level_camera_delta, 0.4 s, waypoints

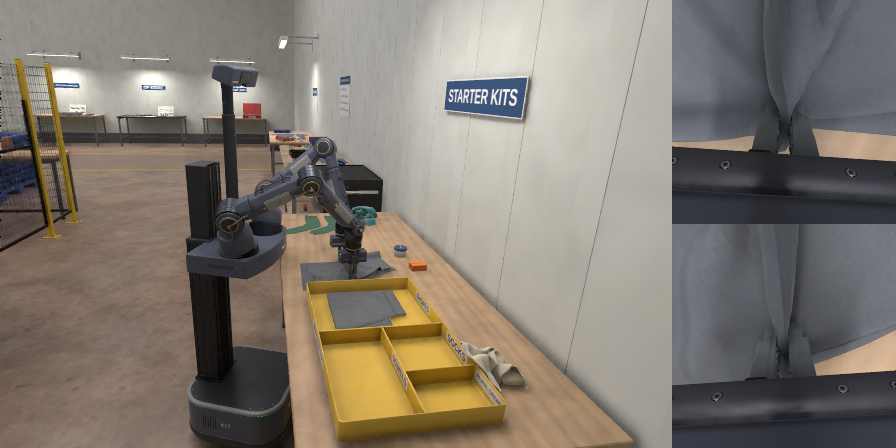R 88 757 1654, 0 100 1, 98 0 21, 8. L 46 756 1835, 1 100 -1, -98 0 -22, 8. Base. Camera 1594, 1 30 95, 100 -2 0

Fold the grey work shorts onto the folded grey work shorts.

R500497499500500500497 L500498501500500501497 B500500500
